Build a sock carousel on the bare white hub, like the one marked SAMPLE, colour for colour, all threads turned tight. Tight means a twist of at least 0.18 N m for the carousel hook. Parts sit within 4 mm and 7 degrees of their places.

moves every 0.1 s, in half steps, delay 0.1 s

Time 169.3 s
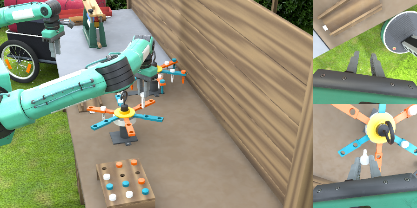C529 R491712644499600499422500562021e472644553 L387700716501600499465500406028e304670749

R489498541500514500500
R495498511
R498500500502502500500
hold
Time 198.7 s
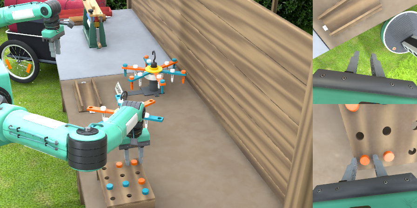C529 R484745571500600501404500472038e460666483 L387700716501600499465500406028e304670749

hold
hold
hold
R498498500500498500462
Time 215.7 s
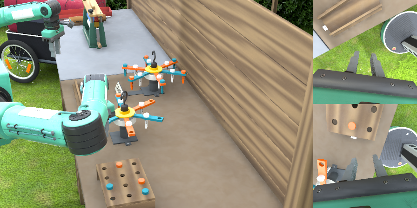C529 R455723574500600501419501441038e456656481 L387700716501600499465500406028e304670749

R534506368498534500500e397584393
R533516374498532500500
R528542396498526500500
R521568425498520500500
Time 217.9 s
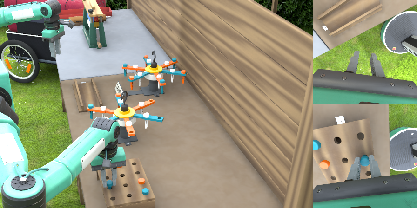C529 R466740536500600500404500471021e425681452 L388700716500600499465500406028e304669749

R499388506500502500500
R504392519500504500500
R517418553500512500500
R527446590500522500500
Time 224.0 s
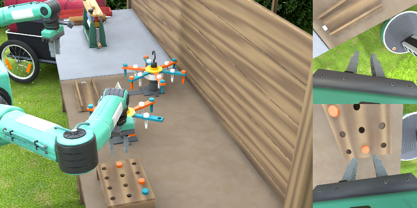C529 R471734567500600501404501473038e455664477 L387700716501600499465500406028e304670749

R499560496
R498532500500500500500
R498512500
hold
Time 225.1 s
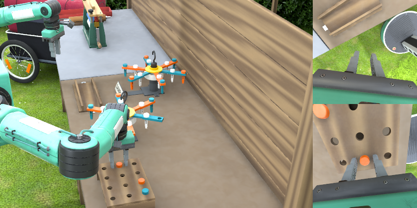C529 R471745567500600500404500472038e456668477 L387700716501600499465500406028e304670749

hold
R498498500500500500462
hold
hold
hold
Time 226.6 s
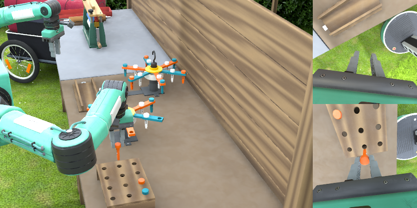C529 R470721568500600501403500474021e453662476 L387700716501600499465500406028e304670749

R447464588500560500500e546436586
R438486603500570500500e550438606
R434498610502574502500e548444622
R436500609502574500500e541448626
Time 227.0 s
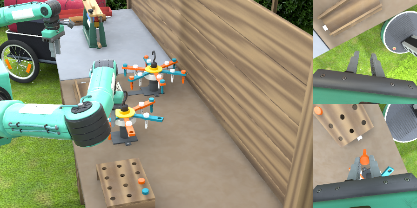C529 R460712585501600499401501516021e462649493 L387700716500600500465500406028e304669749

R440500603502572500500e529450624
R444500592502564500500e519458613
R461500563502544500500e509472578
R478500532502526500500
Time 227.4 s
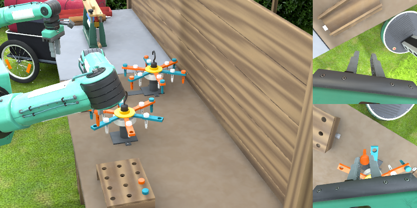C529 R447712607501600499422501563021e468638519 L387700716500600499465500406028e304670749

R492498508
R498498500
hold
hold
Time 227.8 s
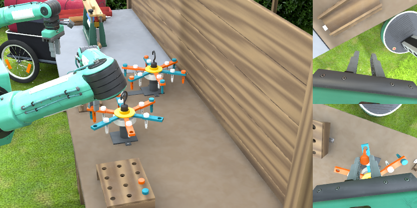C529 R445712612500600499430501572021e468636525 L387700716501600499465500406028e304670749

R500508500502500500500
R500518500
R500538500
R500556500
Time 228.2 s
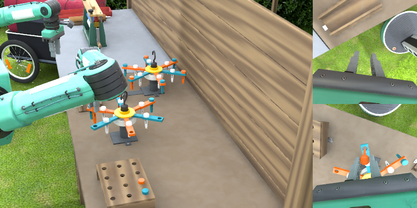C529 R445714612500600500430500572021e469637525 L387700716501600499465500406028e304670749

R500566500
R498564498e512526517
R498546498
R498524498
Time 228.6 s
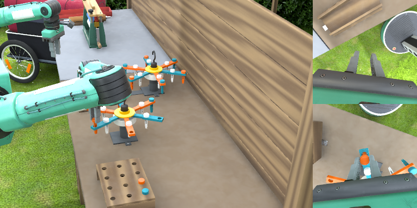C529 R445728613500600500430500571021e472643528 L387700716501600499465500406028e304670749

R498510498
R498502498500500500511
hold
hold
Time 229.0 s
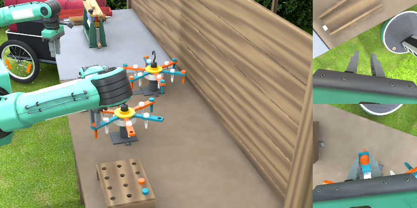C529 R445731613500600500430500571022e473644529 L387700716501600499465500406028e304670749

hold
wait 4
R499500496
hold
hold
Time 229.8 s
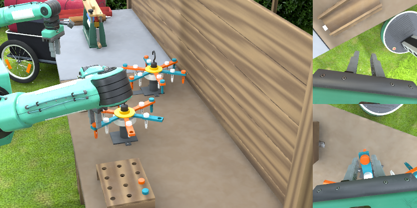C529 R445731613500600500430500571032e473644529 L387700716501600499465500406028e304670749

hold
R501482496
R502464492500498500506
R514458476500490500500
R529462453500480498500
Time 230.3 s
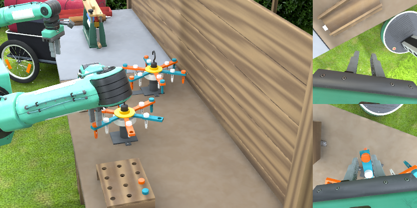C529 R445728612500600500430500571037e472643528 L387700716501600499465500406028e304670749

R548476423500468500500e481514401
R563492402500458500500e474530379
R572498391500452500500e465542373
R572500389500452500500e458546380
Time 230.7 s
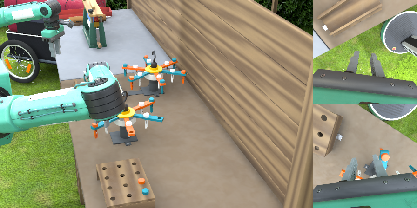C529 R455722598500600500416500553038e468646507 L387700716501600499465500406028e304670749

R572500391498452498500
R574498392498450498500
R572498391498450500500
R574500392498452500500
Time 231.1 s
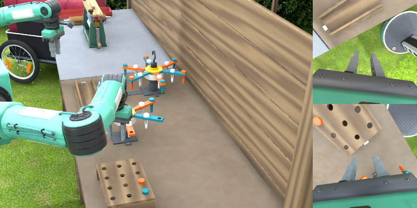C529 R471723574500600501402499519038e457657482 L387700716501600499465500406028e304669749

R571510393498452498500e450538439
R569524397498454498500
R556548418498462498500
R540570443498474500500
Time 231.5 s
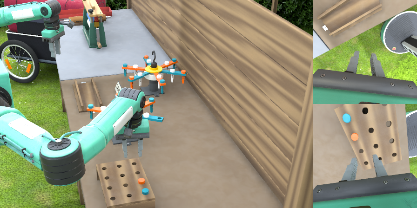C529 R486725551499600501401500484038e446666467 L387700716501600499465500406028e304669749

R523578472498486500500
R508574492
R500550500
R498526500
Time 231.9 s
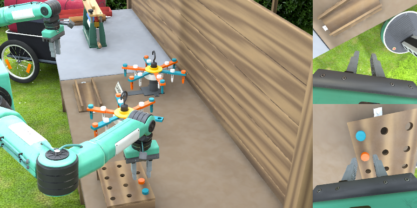C529 R492741544499600500404499471038e444671465 L388700716500600500465500406028e304669749

R498508500
hold
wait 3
R498498502
hold
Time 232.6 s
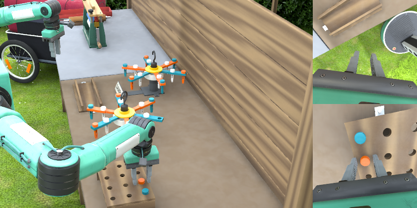C529 R492745544499600500404499472038e445672465 L387700716501600500465500406028e304669749

R498498502
hold
hold
R498498500500500500462
hold
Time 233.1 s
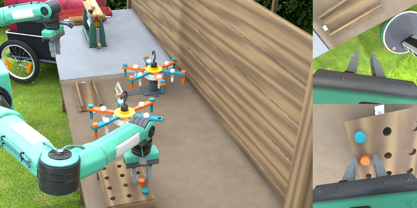C529 R492745544499600500404499472038e445672466 L387700716501600499465500406028e304669749

hold
hold
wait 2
R496482499
R496462499
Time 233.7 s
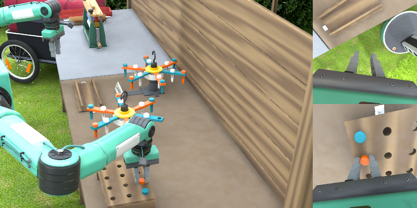C529 R492745544499600500404499472021e445671466 L387700716501600500465500406028e304669749

R498430500
R498402500e496482499
R497390503500498500500e501474504
R500394516500494500500e513468515
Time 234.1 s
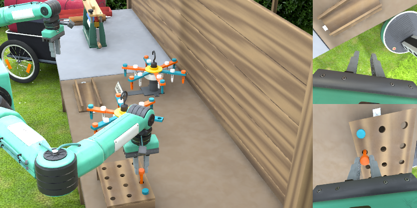C529 R492731544499600501404500472021e443670464 L387700716500600500465500406028e304669749

R507418549500482500500
R513442585498470500500
R519470613498462500500
R520490628500458498500e571448602
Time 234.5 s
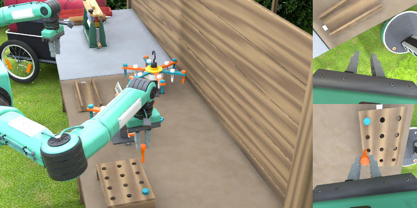C529 R494713554499600500409500460021e450661472 L387700716501600500465500406028e304669749

R520498630502456498500e565456609
R520498630502456498500e560466614
R522498628500454498500e555476619
R522498630500454498500e550486624
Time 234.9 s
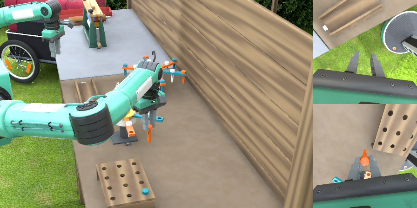C529 R499712582500600500426500433021e464651495 L387700716500600500465500406028e304670749

R522500630502456498500e541490626
R522500628502456498500
R521498622500458498500
R520498609500462498500
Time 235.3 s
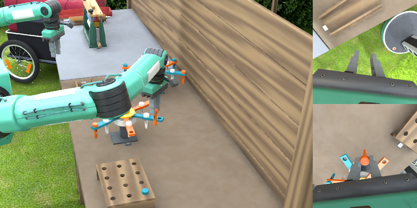C529 R504712611500600500453500412021e473648522 L387700716500600500465500406028e304669749

R513500577502472498500
R508500539502484498500
R506498512
hold
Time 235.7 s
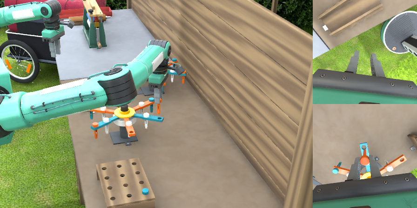C529 R507712629500600500472500404021e475650540 L387700716501600499465500406028e304669749

hold
R498500498500500500500
hold
hold
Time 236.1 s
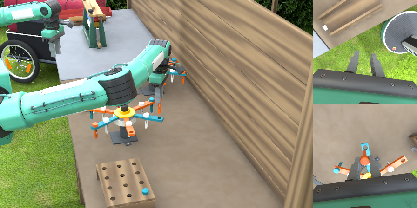C529 R507712629500600500473501404021e475650541 L387700716501600499465500406028e304669749

R501498496
R501498494
hold
hold
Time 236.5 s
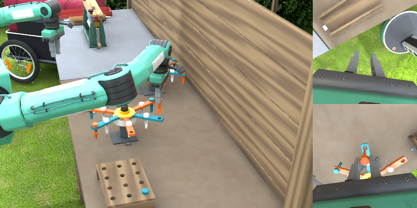C529 R507712629500600500473500404021e475650540 L387700716501600499465500406028e304669749

hold
R498506498
R499518496500500502500
R499538496
R498556498e506524508
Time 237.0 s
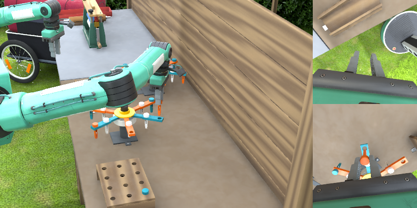C529 R507715628499600500473500404021e475651540 L387700716501600499465500406028e304669749

R498566498e506528508
R498562498e506528508
R498546498
R498524498
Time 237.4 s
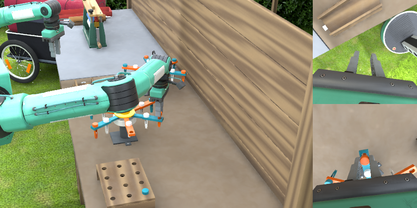C529 R507729628499600500473500404021e477656541 L387700716501600499465500406028e304669749

R498510498
R498502498500500500511
R498498498
hold
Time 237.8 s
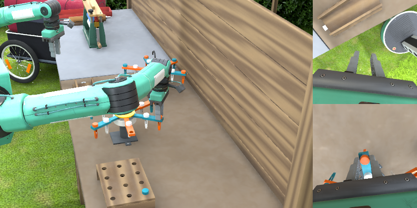C529 R507731628499600500473500404032e477658541 L387700716501600499465500406028e304669749

hold
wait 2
R498480498
R498464491502500500506
R495458468502508500500
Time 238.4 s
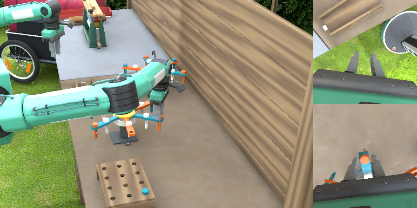C529 R507730628499600500473500404032e477657541 L387700716501600499465500406028e304669749

R491464439500518500500
R489478405500528500500
R486494380500534500500e482492391
R485498367500538500500e473496383
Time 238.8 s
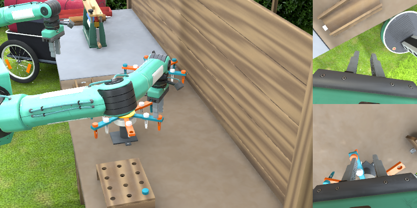C529 R506723616499600500461500408038e475654528 L387700716501600499465500406028e304669749

R484498365500540500500e465502381
R484500365500540500500
R484500365500540500500
R484500365498540502500
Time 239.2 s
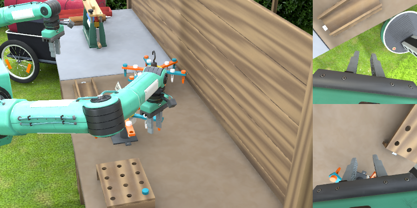C529 R503723588500600501437501423038e468654501 L387700716501600499465500406028e304670749

R483500367498538502500
R483500367500538500500
R483502367500540500500e425538405
R483514369500540500500
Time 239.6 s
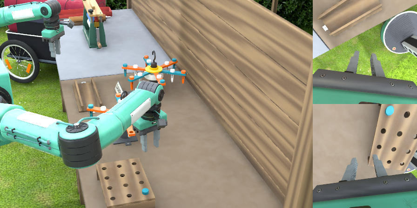C529 R499723559500600501417501445038e454662476 L387700716501600499465500406028e304670749

R484530380498536500500
R488552407498526502500
R495570441500516502500
R498574473498508500500
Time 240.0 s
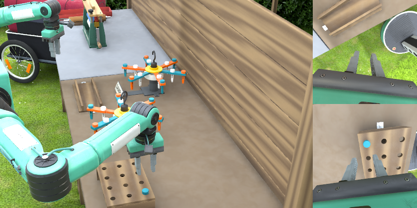C529 R496729534500600501405501468038e438673460 L387700716501600500465500406028e304670749

R497568493
R498546502
R498524500
R498508500
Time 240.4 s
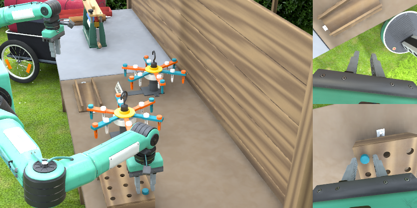C529 R496744531500600500404500471038e437675459 L388700716500600499465500406028e304670749

hold
hold
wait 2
R498498502
hold
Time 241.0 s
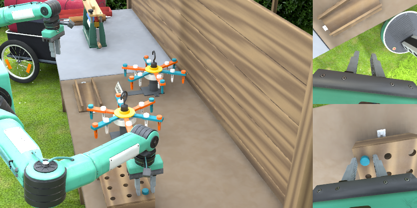C529 R496745531500600500404500471038e437675459 L387700716501600500465500406028e304670749

R498498502
hold
hold
hold
R498498500500500500462
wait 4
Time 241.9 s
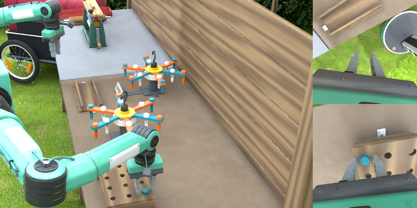C529 R496745531500600500404500471038e437675459 L387700716501600500465500406028e304670749

hold
hold
hold
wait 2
R498482500
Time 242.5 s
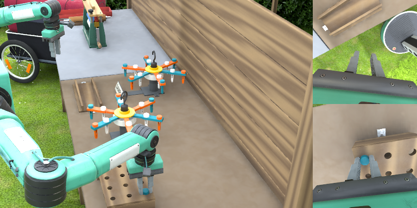C529 R496745531500600500404500471021e437675459 L387700716501600500465500406028e304670749

R498460500
R496428499
R496402499
R494390507
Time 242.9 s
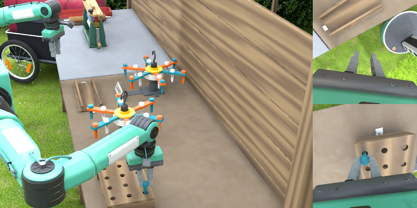C529 R496734531501600500404501471021e437675459 L387700716500600500465500406028e304670749

R494394519e515474514
R486416552500502500500e533456528
R480444588e549448544
R474472613
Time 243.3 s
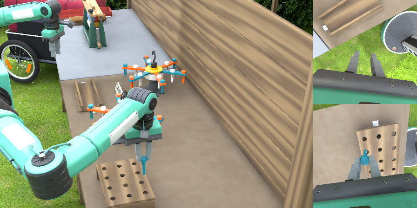C529 R494714539501600500404501472021e440670461 L387700716501600500465500406028e304670749

R471490627
R470498631502502500500
R470500631e565446593
R468500630502502500500e561448602
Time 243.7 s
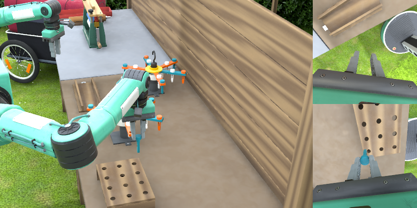C529 R488712566500600500404500473021e453659476 L388700716500600500465500406028e304669749

R470498631502502500500e558458607
R472498625e550464612
R475498611502502500500e540470603
R482498578e525482571
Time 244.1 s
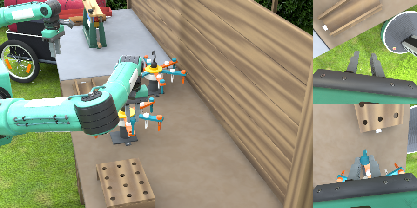C529 R482712594500600499403500474021e465649499 L387700716500600500465500406028e304669749

R490498543
R494498515
R498498500502500500500
hold
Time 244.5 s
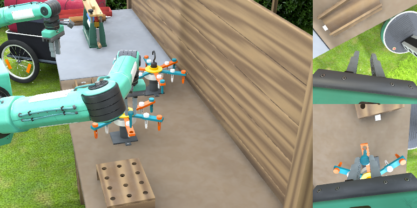C529 R480712602500600500403500475021e469646510 L387700716501600499465500406028e304670749

R500500498
hold
hold
hold
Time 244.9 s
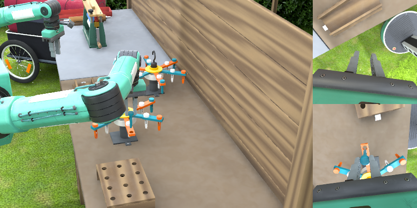C529 R480712602500600501403500475021e469646510 L387700716501600499465500406028e304670749

R499500496
hold
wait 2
R498506500
R498518500
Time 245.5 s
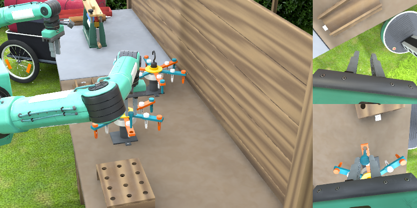C529 R480712602500600501403500475021e469646510 L387700716501600499465500406028e304670749

R498538500
R500556500
R500564498
R498562498e509520512
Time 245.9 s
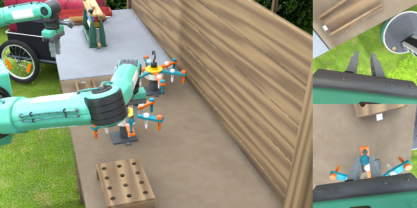C529 R480722602500600500403500475021e470650511 L387700716501600499465500406028e304670749

R498544498
R498524500500500498500
R498510500
R498502498500500500511
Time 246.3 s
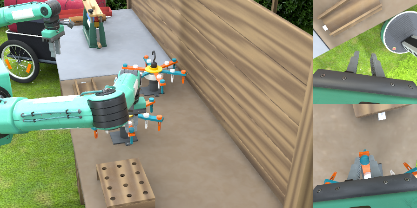C529 R480731602500600500403501475021e471653512 L387700716501600499465500406028e304669749

hold
hold
hold
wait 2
R498480500
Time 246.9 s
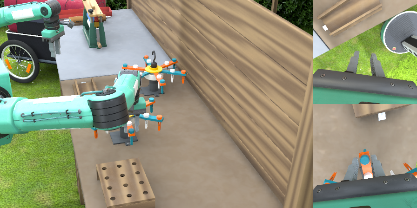C529 R480731602500600500403500475032e472653512 L387700716501600499465500406028e304669749

R498458498500500500528
R502424490
R506400475
R516398438e470474444
